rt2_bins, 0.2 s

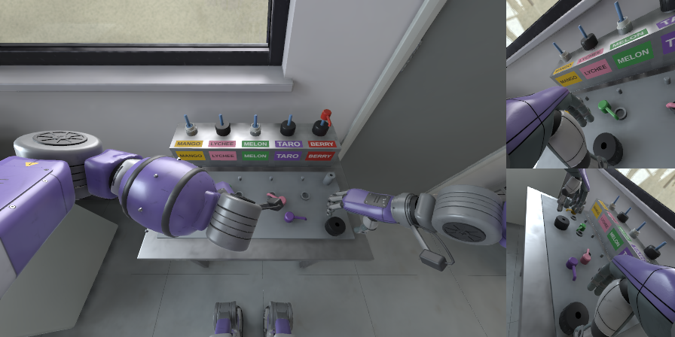R 312 -239 87, 0 0 -100, 65 76 0, 58, tips 15 10 124, 21 83 125, 5 83 125, -13 83 121. L 344 67 87, 0 0 -100, -87 -50 0, 58, tips 15 -10 124, 21 -83 126, 4 -84 125, -13 -84 122. Base. Head 0 55. Camera 157 0 547, 57 0 -82, 0 -100 0

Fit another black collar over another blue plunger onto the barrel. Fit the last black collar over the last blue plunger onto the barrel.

0 128 128 126 128 128 128 100 128 128 128 128 128 128 128 128 128 128 128 128 128 128 125 128 128 128 101 128 128 128 128 128 128 128 128 128 128 128 128 128 128 128 128 128
